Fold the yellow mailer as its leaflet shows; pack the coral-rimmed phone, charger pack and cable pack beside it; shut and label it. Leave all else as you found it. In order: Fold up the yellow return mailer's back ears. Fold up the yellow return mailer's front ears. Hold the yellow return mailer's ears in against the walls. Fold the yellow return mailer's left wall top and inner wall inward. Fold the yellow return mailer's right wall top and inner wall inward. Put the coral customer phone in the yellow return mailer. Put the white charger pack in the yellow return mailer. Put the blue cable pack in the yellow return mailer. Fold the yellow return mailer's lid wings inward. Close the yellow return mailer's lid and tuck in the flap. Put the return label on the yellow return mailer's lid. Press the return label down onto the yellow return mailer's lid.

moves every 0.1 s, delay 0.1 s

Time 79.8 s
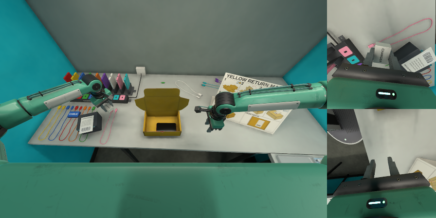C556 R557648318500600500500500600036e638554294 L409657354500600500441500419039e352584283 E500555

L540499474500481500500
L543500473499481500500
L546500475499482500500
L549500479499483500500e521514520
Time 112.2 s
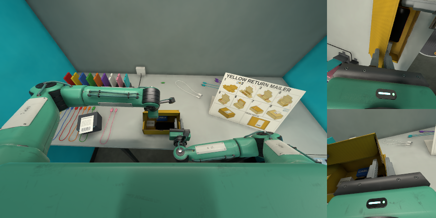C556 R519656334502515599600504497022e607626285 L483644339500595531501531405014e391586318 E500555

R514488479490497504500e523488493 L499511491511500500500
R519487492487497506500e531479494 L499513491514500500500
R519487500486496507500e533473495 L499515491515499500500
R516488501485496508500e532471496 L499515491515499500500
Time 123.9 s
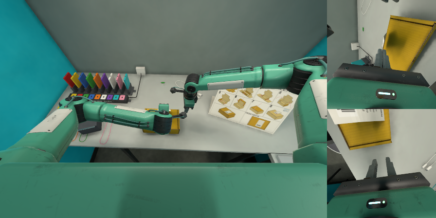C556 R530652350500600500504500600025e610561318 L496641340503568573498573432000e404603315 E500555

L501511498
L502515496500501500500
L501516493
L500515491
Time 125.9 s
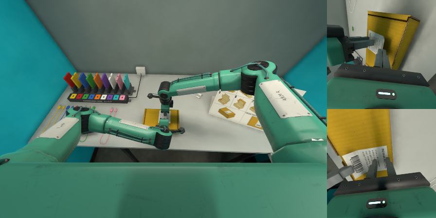C556 R499665353500600501504499600025e580572329 L496661332503568573497574432000e405613309 E500555

hold
L500500499499500500514
hold
hold
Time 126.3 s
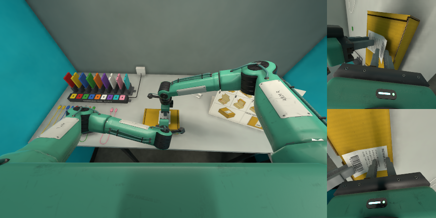C556 R499665353500600501504499600025e580572329 L496661332503568573496573432014e405613309 E500555

hold
L500495495
L499489489
L490485486499499500500
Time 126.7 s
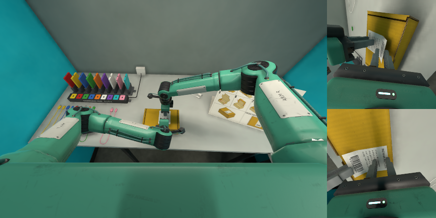C556 R499665353500600501504499600025e580572329 L496660331503568573497573432014e405613309 E500555

L476485490497498499500
R500499496 L465486494495497498500
R500489492 L459488496493497498500e457482491
R499483482 L456488496493497498500e454478488
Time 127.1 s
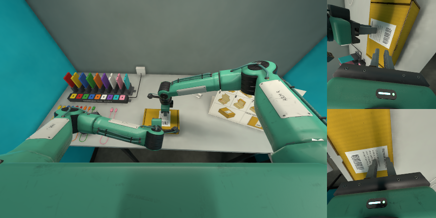C556 R499665352501600501504499600025e580572328 L485654327502572569500569428014e396611306 E500555

R499486469 L456487497494497498500e453477484
R499497464 L455488499493497498500e451475480
R500506470 L452488503492496498500e450471476
R500512481 L451488507492496498500e452467473
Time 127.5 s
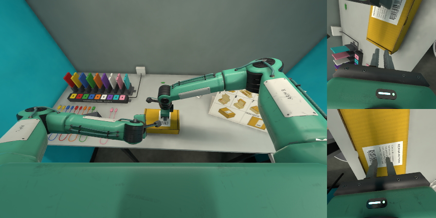C556 R498661340501600501504499600025e583569328 L466649326502579561506561421014e376601300 E500555

R500515491 L451488509492496498500e454465470
R500513496 L455489508493497498500e461468469
L464491506495497498500e471475473
R502499499 L477494504497498499500
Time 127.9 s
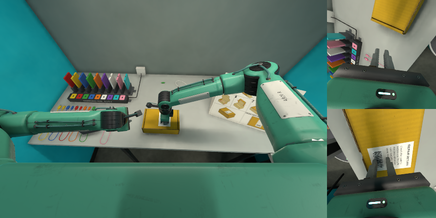C556 R498666337501600501504499600025e582572328 L446644330502586552512551415014e356587287 E500555

R504490499 L490498502
R506480499
R507475499 L502499499500500500500
R506481498
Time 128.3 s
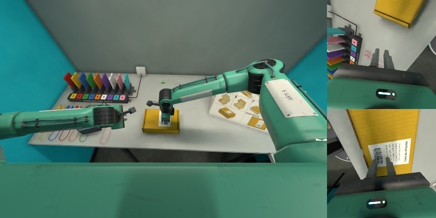C556 R500660336501600500504500600025e584570328 L441643330502587550513549414014e352583281 E500555

R503490499
hold
hold
R501500499
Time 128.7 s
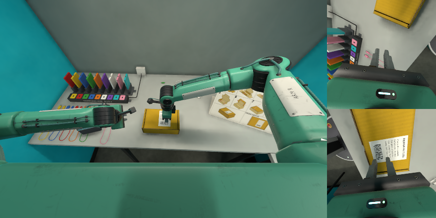C556 R501657337501600500504500600025e586567328 L441643330502587550513549414014e352583281 E500555

hold
hold
R502499498 L503499498
hold
R502500499 L502499499
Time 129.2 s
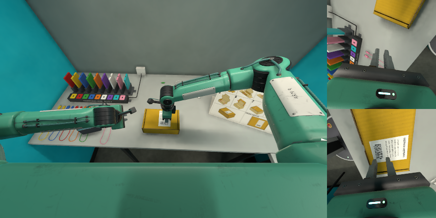C556 R501657336501600500504500600025e587567328 L442643330502587550513549414014e352583282 E500555

Re498497501
hold
R501498499500500500525 L501499499500500500536
R513494497
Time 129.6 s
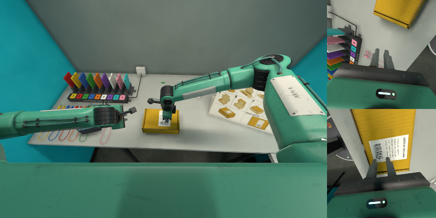C556 R501657336501600500504500600025e586566328 L442643330502587550513549414017e352583282 E500555

R530488494
R543484492
R549481490
R550481490e547482478
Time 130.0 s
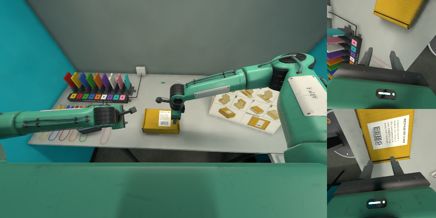C556 R515652334501600500504500600050e598563324 L442643330502587550513549414050e352583282 E500555

R550481491e545482475
R544483492e540485474
R535486493
R521492495
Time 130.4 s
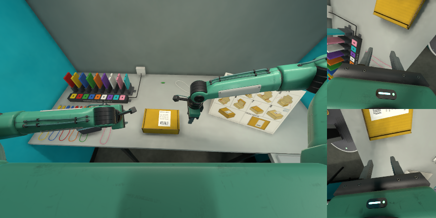C556 R535644331500600501504499600050e617555313 L442643330502587550513549414050e352583282 E500555

R508497498
R501499499
hold
hold
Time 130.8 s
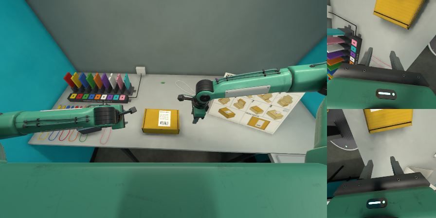C556 R538643330501600500504500600050e622554310 L442643330502587550513549414050e352583282 E500555

hold
hold
R500499499
hold
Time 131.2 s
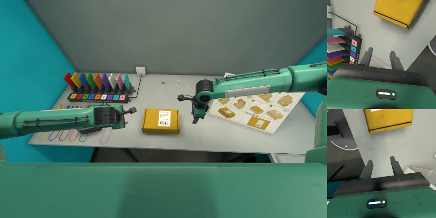C556 R538643330501600500504500600050e622554310 L442643330502587550513549414050e352583282 E500555

hold
hold
R500499499
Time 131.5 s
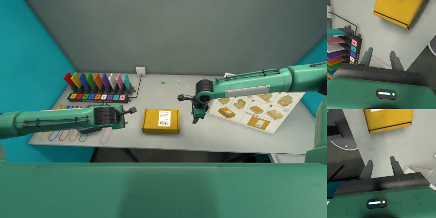C556 R538643330501600500504500600050e622554310 L442643330502587550513549414050e352583282 E500555

done
